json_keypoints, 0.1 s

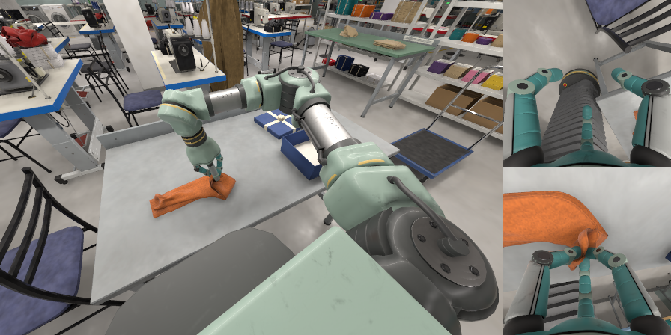R 458 -143 82, -8 -19 -98, -57 -80 20, 5, tips 0 -16 144, 6 1 146, -9 0 146. L 402 477 208, 0 0 -100, 100 -2 0, 82, tips 0 49 146, 42 -25 146, -43 -25 146. Base. Head -33 47. Camera 92 -42 507, 57 -37 -73, -54 -84 0
{"right": {"points": [467.9, -120.1, 199.9, 464.8, -132.7, 80.0, 450.6, -152.5, 85.0], "thumb": [0.0, -16.2, 144.4], "index": [6.0, 1.1, 146.3], "middle": [-9.0, -0.2, 146.4]}, "left": {"points": [402.6, 476.7, 328.0, 453.5, 476.2, 207.9, 351.2, 477.7, 208.1], "thumb": [0.0, 49.1, 146.5], "index": [42.1, -24.8, 146.3], "middle": [-42.8, -24.8, 146.5]}, "base": [0.0, 0.0, 0.000], "head": [-0.575, 0.820]}

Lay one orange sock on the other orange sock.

{"right": {"points": [491.6, -73.8, 190.3, 490.5, -84.5, 68.5, 469.4, -124.2, 81.2], "thumb": [0.0, 5.2, 131.8], "index": [-25.6, -14.8, 117.8], "middle": [25.6, -14.8, 117.7]}, "left": {"points": [402.6, 476.6, 328.0, 453.9, 476.0, 208.0, 350.9, 477.5, 208.1], "thumb": [0.0, 49.9, 146.2], "index": [42.2, -24.9, 146.2], "middle": [-42.8, -24.9, 146.4]}}
